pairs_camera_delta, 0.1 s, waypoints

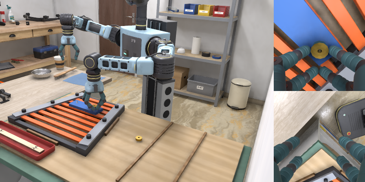R -406 -204 1485, -4 93 38, 96 -6 26, 60, tips 19 -38 131, 19 38 131, -19 37 131, -19 -38 131. L -197 73 1155, -4 93 37, 95 -9 31, 27, tips 19 21 130, 19 -22 131, -19 -9 127, -19 7 127. Base. Camera 587, 4 -92 -38

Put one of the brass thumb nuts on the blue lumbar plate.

R: position x=+0 y=+0 z=+0 thumb thumb_x=+0 thumb_y=+0 thumb_z=+0 index index_x=+0 index_y=+0 index_z=+1 middle middle_x=+0 middle_y=+0 middle_z=+0 ring ring_x=+0 ring_y=+0 ring_z=+0 | L: position x=+10 y=-6 z=+8 rotation rx=+1.2 ry=-41.8 rz=-17.4 grip=+11 thumb thumb_x=+0 thumb_y=+6 thumb_z=+0 index index_x=+0 index_y=-4 index_z=+0 middle middle_x=+0 middle_y=-15 middle_z=+3 ring ring_x=+0 ring_y=+16 ring_z=+3 | base forward=+0 left=+0 turn_left=+0.1
